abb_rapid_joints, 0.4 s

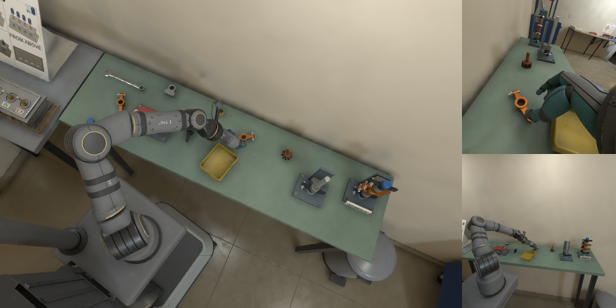R joints -63 52 -66 112 1 29 123, 520 -60 49, 50 -8 -86, -16 -99 0, 24, tips 13 14 104, 13 64 105, 5 37 62. Torso joints 532. Base. Camera 138 -218 1084, 29 13 -95, 58 -81 6
MoveAbsJ [-63.0,51.8,-65.7,112.1,0.8,29.3,123.0], vmax, fine, tool0;
g_MoveTo 23.6;
Set_thumb [12.6,14.3,104.3];
Set_index [12.7,64.4,105.3];
Set_middle [5.4,36.6,62.5];
Set_torso [532.3];
Set_base [0.0,0.0,0.0];

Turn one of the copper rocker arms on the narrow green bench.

MoveAbsJ [-56.0,57.7,-60.4,105.3,3.1,28.2,123.5], vmax, fine, tool0;
g_MoveTo 16.3;
Set_thumb [12.6,19.3,104.2];
Set_index [12.7,59.1,105.3];
Set_middle [5.3,36.6,62.6];
Set_base [0.1,0.1,0.0];
